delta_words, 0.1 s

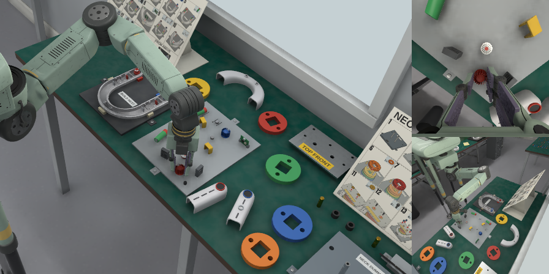R 35 1066 885, 0 100 -1, 100 0 -3, 26. Base. Camera 1093, 7 73 68, 99 -10 0

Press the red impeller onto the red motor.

R left 2 up 21 away 5 close 9 B500500500
